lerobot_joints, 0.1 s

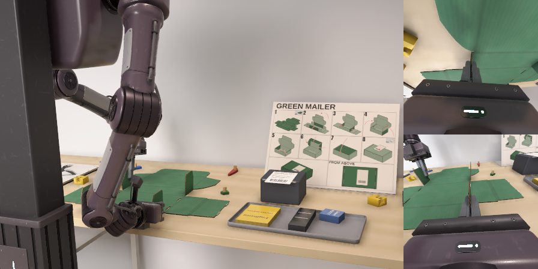R joints -30 9 -47 62 62 36 36, 249 -133 35, 98 1 -17, 1 -100 0, 2. L joints 33 -9 3 34 -4 -90 8, 493 106 38, -39 -13 -91, 1 -99 14, 2. Torso joints 899. Base. Camera -894 -745 492, 91 37 -19, 37 -93 -3
{"right_j1.pos": -30.0, "right_j2.pos": 9.5, "right_j3.pos": -46.6, "right_j4.pos": 62.3, "right_j5.pos": 61.6, "right_j6.pos": 36.1, "right_j7.pos": 35.6, "right_grip.pos": 2, "left_j1.pos": 33.3, "left_j2.pos": -9.2, "left_j3.pos": 3.0, "left_j4.pos": 34.2, "left_j5.pos": -4.2, "left_j6.pos": -90.0, "left_j7.pos": 7.6, "left_grip.pos": 2, "t1.pos": 899.2, "forward.pos": 0.0, "left.pos": 0.0, "turn_left.pos": 0.0}

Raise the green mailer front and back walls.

{"right_j1.pos": -31.5, "right_j2.pos": 14.3, "right_j3.pos": -49.0, "right_j4.pos": 71.1, "right_j5.pos": 58.7, "right_j6.pos": 27.1, "right_j7.pos": 31.6, "right_grip.pos": 0, "left_j1.pos": 32.1, "left_j2.pos": -9.3, "left_j3.pos": 2.8, "left_j4.pos": 36.3, "left_j5.pos": -4.2, "left_j6.pos": -90.5, "left_j7.pos": 7.7, "left_grip.pos": 0, "t1.pos": 899.1, "forward.pos": 0.1, "left.pos": -0.1, "turn_left.pos": 0.0}
